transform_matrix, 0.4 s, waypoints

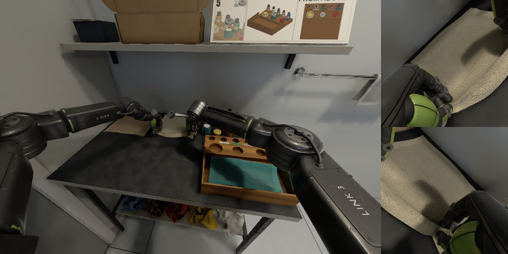R 633 94 23, 1 5 -100, 98 21 2, 2, tips 16 44 121, 20 61 125, 4 61 125, -13 57 122, -27 58 109. L 633 268 23, 1 -7 -100, -97 24 -3, 0, tips 16 -45 121, 21 -60 126, 4 -58 124, -13 -55 122, -28 -57 109. Base. Head 8 35. Camera 111 14 444, 80 11 -58, 14 -99 0
right matrix: -0.216 0.976 0.012 0.633 0.975 0.215 0.054 0.094 0.050 0.023 -0.998 0.023; gripper: 0.002; thumb: 0.016 0.044 0.121; index: 0.020 0.061 0.125; middle: 0.004 0.061 0.125; ring: -0.013 0.057 0.122; little: -0.027 0.058 0.109
left matrix: -0.238 -0.971 0.008 0.633 -0.969 0.236 -0.075 0.268 0.071 -0.026 -0.997 0.023; gripper: 0.000; thumb: 0.016 -0.045 0.121; index: 0.021 -0.060 0.126; middle: 0.004 -0.058 0.124; ring: -0.013 -0.055 0.122; little: -0.028 -0.057 0.109
base: 0.000 0.000 0.000
head: 0.140 0.618

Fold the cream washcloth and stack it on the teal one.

right matrix: -0.214 0.977 0.011 0.620 0.975 0.213 0.054 0.094 0.051 0.023 -0.998 0.049; gripper: 0.000; thumb: 0.019 0.064 0.111; index: 0.020 0.046 0.119; middle: 0.004 0.053 0.122; ring: -0.013 0.056 0.122
left matrix: -0.238 -0.971 0.009 0.619 -0.969 0.236 -0.075 0.268 0.070 -0.026 -0.997 0.049; thumb: 0.019 -0.066 0.110; index: 0.020 -0.041 0.119; middle: 0.004 -0.052 0.122; ring: -0.013 -0.053 0.122; little: -0.028 -0.056 0.109
head: 0.140 0.621
